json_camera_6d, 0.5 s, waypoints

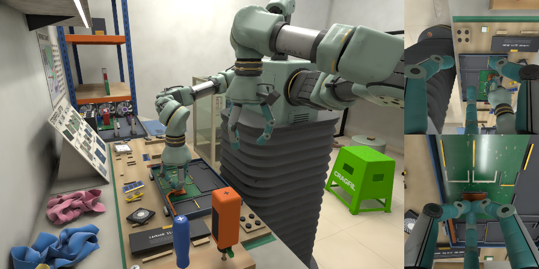R -81 169 774, 0 94 33, 99 4 -11, 0, tips 0 -8 143, 5 2 142, -6 3 142. L 100 10 565, 0 94 34, -61 27 -75, 60, tips 0 38 147, 33 -19 147, -33 -19 146. Base. Camera 467, 0 -94 -33
{"right": {"position": [-0.081, 0.169, 0.774], "rotation": [0.118, -0.329, 0.937, 0.993, 0.041, -0.111], "gripper": 0.000, "thumb": [0.000, -0.008, 0.143], "index": [0.005, 0.002, 0.142], "middle": [-0.006, 0.003, 0.142]}, "left": {"position": [0.100, 0.010, 0.565], "rotation": [0.796, 0.208, -0.569, -0.606, 0.270, -0.749], "gripper": 0.060, "thumb": [0.000, 0.038, 0.147], "index": [0.033, -0.019, 0.147], "middle": [-0.033, -0.019, 0.146]}, "base": [0.000, 0.000, 0.000]}

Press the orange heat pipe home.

{"right": {"position": [-0.081, 0.176, 0.776], "rotation": [0.118, -0.324, 0.939, 0.993, 0.032, -0.114], "gripper": 0.014, "thumb": [0.000, -0.015, 0.147], "index": [0.013, 0.007, 0.147], "middle": [-0.013, 0.007, 0.147]}, "left": {"position": [0.100, 0.010, 0.565], "rotation": [0.796, 0.207, -0.569, -0.606, 0.270, -0.749], "gripper": 0.060, "thumb": [0.000, 0.038, 0.147], "index": [0.033, -0.019, 0.147], "middle": [-0.032, -0.019, 0.147]}, "base": [0.000, 0.000, 0.000]}
